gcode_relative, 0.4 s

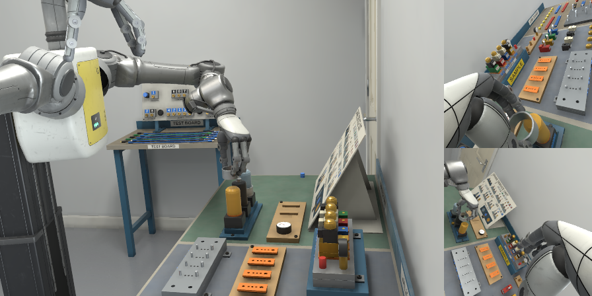R 264 -423 522, 0 0 -100, 94 34 0, 104, tips 9 -10 133, 25 112 135, 7 113 135, -11 113 131. L 482 -65 178, -12 -7 -99, -53 85 1, 41, tips 14 -22 134, 26 -78 135, 7 -78 135, -11 -47 60. Base. Camera 464 -1282 535, 0 97 -24, 100 -2 -8

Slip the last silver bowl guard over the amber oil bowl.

T1 G91 G1 X-0.1 Y0.3 Z0.1
T2 G91 G1 X0.1 Y-21.5 Z-14.4 A0.0 B0.1 C-1.8 S25.6
